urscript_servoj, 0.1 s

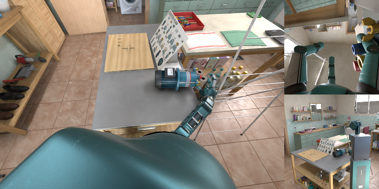R joints 13 23 76 17 -25 -69, 733 -45 79, 89 42 18, -43 64 63, 81, tips 0 -33 153, 69 40 151, -29 17 153. Torso joints 526. Base. Head 34 57. Camera 87 39 628, 45 31 -84, 56 -83 0
servoj([0.2261, 0.3943, 1.3196, 0.2981, -0.4347, -1.2028])
rq_move(115)
set_thumb([0.000, -0.033, 0.153])
set_index([0.069, 0.040, 0.151])
set_middle([-0.029, 0.017, 0.153])
set_torso([0.526])
set_base([0.000, 0.000, 0.0000])
set_head([0.5996, 0.9988])

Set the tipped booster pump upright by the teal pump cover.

servoj([0.2246, 0.3924, 1.3380, 0.2780, -0.4649, -1.1781])
rq_move(119)
set_thumb([0.000, -0.034, 0.153])
set_index([0.065, 0.038, 0.154])
set_base([0.000, 0.000, 0.0002])
